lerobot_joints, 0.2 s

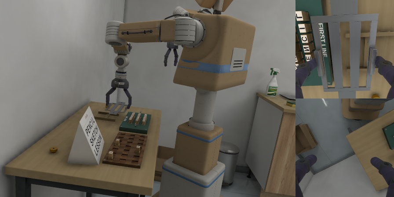R joints 120 28 -101 112 -84 25 83, 353 -205 307, 0 0 -100, 0 100 0, 95, tips 0 -58 146, 0 54 147. L joints 84 19 -105 83 -72 -4 6, 410 184 83, 0 0 -100, 85 52 0, 97, tips 0 59 146, 0 -54 147. Torso joints 634. Base. Camera -463 1153 443, 56 -79 -23, -80 -59 11
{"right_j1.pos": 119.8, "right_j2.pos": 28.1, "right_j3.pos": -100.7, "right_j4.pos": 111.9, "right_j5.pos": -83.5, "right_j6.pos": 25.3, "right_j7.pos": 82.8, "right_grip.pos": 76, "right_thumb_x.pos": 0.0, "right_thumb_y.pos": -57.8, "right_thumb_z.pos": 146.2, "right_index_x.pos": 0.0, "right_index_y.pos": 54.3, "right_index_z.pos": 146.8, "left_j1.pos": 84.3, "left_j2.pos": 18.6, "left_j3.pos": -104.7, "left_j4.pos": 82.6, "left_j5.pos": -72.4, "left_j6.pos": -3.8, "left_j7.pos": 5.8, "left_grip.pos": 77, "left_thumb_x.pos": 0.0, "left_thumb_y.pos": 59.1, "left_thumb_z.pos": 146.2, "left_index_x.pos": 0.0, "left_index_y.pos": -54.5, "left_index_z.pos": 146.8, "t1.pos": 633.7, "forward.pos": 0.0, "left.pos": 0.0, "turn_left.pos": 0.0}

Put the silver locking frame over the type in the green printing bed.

{"right_j1.pos": 119.9, "right_j2.pos": 28.0, "right_j3.pos": -100.8, "right_j4.pos": 111.6, "right_j5.pos": -83.6, "right_j6.pos": 25.4, "right_j7.pos": 82.6, "right_grip.pos": 64, "right_thumb_x.pos": 0.0, "right_thumb_y.pos": -51.4, "right_thumb_z.pos": 146.2, "right_index_x.pos": 0.0, "right_index_y.pos": 42.9, "right_index_z.pos": 146.8, "left_j1.pos": 85.7, "left_j2.pos": 18.1, "left_j3.pos": -107.9, "left_j4.pos": 101.3, "left_j5.pos": -71.6, "left_j6.pos": -7.6, "left_j7.pos": 24.2, "left_grip.pos": 65, "left_thumb_x.pos": 0.0, "left_thumb_y.pos": 39.3, "left_thumb_z.pos": 147.2, "left_index_x.pos": 0.0, "left_index_y.pos": -26.2, "left_index_z.pos": 145.1, "t1.pos": 632.6, "forward.pos": 0.0, "left.pos": 0.1, "turn_left.pos": 0.0}
